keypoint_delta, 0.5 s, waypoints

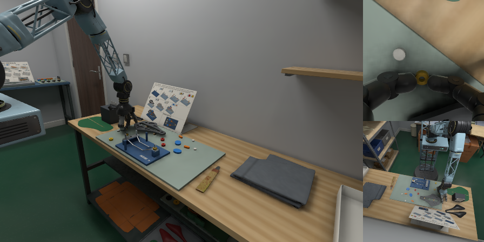R -341 494 1111, 0 100 0, 10 0 99, 13, tips 0 -21 158, 30 115 165, 0 15 160, -30 118 163. Base. Camera 514, 1 36 93, 100 -4 0

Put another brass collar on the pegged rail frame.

R505474493502501513499501487t500503499i500492505m500496498r500486509 B500500500
